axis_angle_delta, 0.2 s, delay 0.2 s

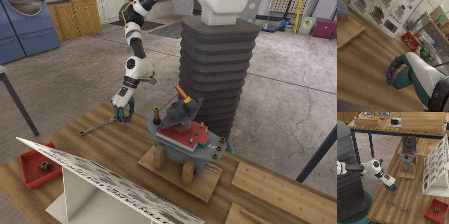R 239 -495 48, 0 0 -100, 68 -73 0, 24, tips 15 25 125, 24 64 125, 6 64 125, -10 42 58, -22 41 53. Base. Camera 891 -458 562, -77 18 -61, 21 98 1

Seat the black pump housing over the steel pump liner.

position: 8.6 3.1 6.3; rotation: -0.04 -0.04 -1.00 7.2; gripper: 0.9; thumb: 0.1 0.9 -0.2; index: -0.1 -0.4 -0.1; middle: 0.0 -0.4 -0.1; ring: 0.0 -0.1 0.3; little: 0.1 -0.1 0.3
